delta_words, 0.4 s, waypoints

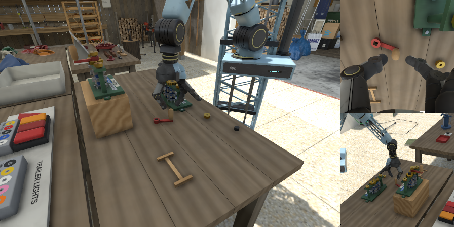R -4 348 658, 0 100 0, 91 0 41, 40, tips 0 -34 176, 30 125 157, 0 29 178, -30 121 160. Base. Camera 436, -1 52 85, 100 2 0

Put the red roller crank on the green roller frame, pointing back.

R down 9 near 2 tipaway 0 close 1t500501500i500499502m500501500r500503497
